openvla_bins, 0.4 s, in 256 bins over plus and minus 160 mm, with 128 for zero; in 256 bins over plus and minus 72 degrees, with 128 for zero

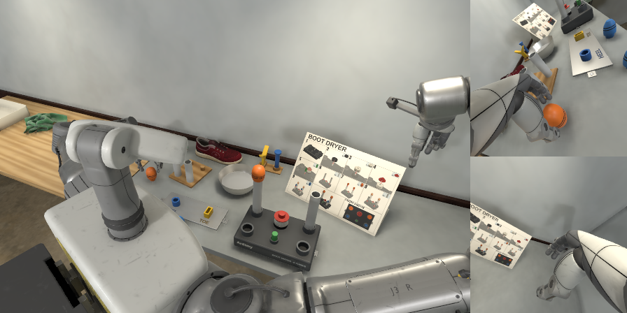R 482 -5 785, 2 80 60, 74 -41 53, 69, tips 12 8 134, 26 93 135, 7 94 135, -11 43 71. L -416 62 1460, 1 80 60, -100 4 -3, 62, tips 12 -12 134, 26 -90 135, 7 -90 135, -11 -43 71. Base. Camera 993, -1 -80 -60

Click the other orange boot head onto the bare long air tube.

128 128 128 128 128 128 171 128 128 128 128 128 128 128 128 128 128 128 128 128 137 134 128 128 128 113 128 128 128 128 129 128 128 128 128 127 128 128 128 128 128
